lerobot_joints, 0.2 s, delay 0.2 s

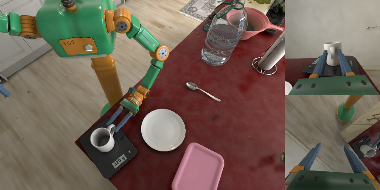R joints 149 47 -129 85 -54 102 -152, 347 -252 298, 0 0 -100, 0 100 0, 80. L joints 5 48 -54 89 -139 -42 -3, 409 107 86, 79 -59 14, -60 -80 0, 34. Torso joints 881. Camera 662 242 755, -51 0 -86, 6 100 -4
{"right_j1.pos": 149.1, "right_j2.pos": 46.6, "right_j3.pos": -129.0, "right_j4.pos": 84.8, "right_j5.pos": -54.1, "right_j6.pos": 102.4, "right_j7.pos": -151.5, "right_grip.pos": 100, "left_j1.pos": 4.7, "left_j2.pos": 48.0, "left_j3.pos": -53.5, "left_j4.pos": 89.3, "left_j5.pos": -138.8, "left_j6.pos": -42.2, "left_j7.pos": -3.4, "left_grip.pos": 42, "t1.pos": 880.8}

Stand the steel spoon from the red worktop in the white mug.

{"right_j1.pos": 149.3, "right_j2.pos": 46.7, "right_j3.pos": -129.0, "right_j4.pos": 85.0, "right_j5.pos": -54.1, "right_j6.pos": 102.4, "right_j7.pos": -151.4, "right_grip.pos": 100, "left_j1.pos": 1.3, "left_j2.pos": 52.5, "left_j3.pos": -51.4, "left_j4.pos": 95.3, "left_j5.pos": -136.5, "left_j6.pos": -41.6, "left_j7.pos": -5.1, "left_grip.pos": 50, "t1.pos": 880.9}
